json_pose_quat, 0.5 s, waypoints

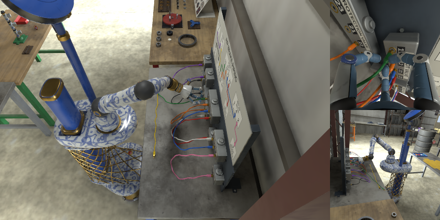R 647 148 205, 88 -19 -43, 23 -64 74, 21, tips 0 -19 133, 15 8 131, -16 11 133. Base. Camera 475 -745 1305, -4 59 -81, 100 3 -3
{"arm": {"position": [0.647, 0.148, 0.205], "rotation": [0.293, 0.788, 0.309, 0.445], "gripper": 0.021, "thumb": [0.000, -0.019, 0.133], "index": [0.015, 0.008, 0.131], "middle": [-0.016, 0.011, 0.133]}, "base": [0.000, 0.000, 0.000]}

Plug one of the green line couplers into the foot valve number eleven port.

{"arm": {"gripper": 0.000, "thumb": [0.000, -0.008, 0.133], "index": [0.010, 0.006, 0.132], "middle": [-0.008, 0.004, 0.133]}}
